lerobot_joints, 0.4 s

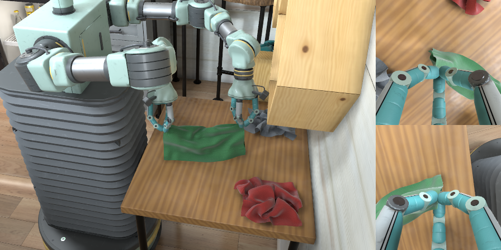R joints 108 19 -110 130 -118 103 118, 356 -114 116, 8 -27 -96, -73 64 -25, 0, tips 0 -9 145, 5 4 143, -6 5 143. L joints 93 9 -96 69 -106 83 -68, 600 -40 116, 9 -27 -96, -23 -94 24, 1, tips 0 9 144, 6 -3 144, -8 -3 145. Torso joints 261. Base. Camera 618 -999 846, -16 77 -62, 98 20 0
{"right_j1.pos": 107.5, "right_j2.pos": 18.6, "right_j3.pos": -110.0, "right_j4.pos": 130.0, "right_j5.pos": -118.1, "right_j6.pos": 102.9, "right_j7.pos": 118.2, "right_grip.pos": 0, "right_thumb_x.pos": 0.0, "right_thumb_y.pos": -9.3, "right_thumb_z.pos": 144.9, "right_index_x.pos": 5.2, "right_index_y.pos": 3.6, "right_index_z.pos": 143.3, "right_middle_x.pos": -5.7, "right_middle_y.pos": 4.7, "right_middle_z.pos": 143.4, "left_j1.pos": 93.1, "left_j2.pos": 9.4, "left_j3.pos": -96.0, "left_j4.pos": 68.9, "left_j5.pos": -105.6, "left_j6.pos": 82.5, "left_j7.pos": -67.9, "left_grip.pos": 1, "left_thumb_x.pos": 0.0, "left_thumb_y.pos": 8.9, "left_thumb_z.pos": 144.5, "left_index_x.pos": 6.5, "left_index_y.pos": -2.9, "left_index_z.pos": 143.9, "left_middle_x.pos": -8.4, "left_middle_y.pos": -3.5, "left_middle_z.pos": 144.5, "t1.pos": 261.4, "forward.pos": 0.0, "left.pos": 0.0, "turn_left.pos": 0.0}

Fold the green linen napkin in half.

{"right_j1.pos": 103.9, "right_j2.pos": 6.9, "right_j3.pos": -112.2, "right_j4.pos": 125.8, "right_j5.pos": -121.0, "right_j6.pos": 105.9, "right_j7.pos": 124.7, "right_grip.pos": 0, "right_thumb_x.pos": 0.0, "right_thumb_y.pos": 0.4, "right_thumb_z.pos": 139.9, "right_index_x.pos": -5.2, "right_index_y.pos": -2.5, "right_index_z.pos": 136.5, "right_middle_x.pos": 3.4, "right_middle_y.pos": -1.5, "right_middle_z.pos": 137.3, "left_j1.pos": 88.1, "left_j2.pos": 18.9, "left_j3.pos": -93.8, "left_j4.pos": 78.9, "left_j5.pos": -106.9, "left_j6.pos": 75.1, "left_j7.pos": -65.2, "left_grip.pos": 0, "left_thumb_x.pos": 0.0, "left_thumb_y.pos": 0.0, "left_thumb_z.pos": 139.5, "left_index_x.pos": -4.4, "left_index_y.pos": 2.7, "left_index_z.pos": 136.9, "left_middle_x.pos": 4.4, "left_middle_y.pos": 2.3, "left_middle_z.pos": 137.2, "t1.pos": 261.4, "forward.pos": 0.0, "left.pos": 0.0, "turn_left.pos": 0.0}
